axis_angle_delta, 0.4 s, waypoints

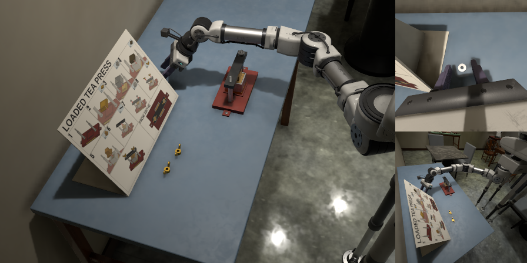R 971 -108 45, 54 33 -77, 51 -86 -1, 46. Base. Camera 236 787 1127, 35 -51 -78, -86 -51 -6

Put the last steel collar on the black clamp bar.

position: 0.6 0.5 -2.5; rotation: 0.11 0.05 -0.99 0.6
base: 0.0 0.0 0.0
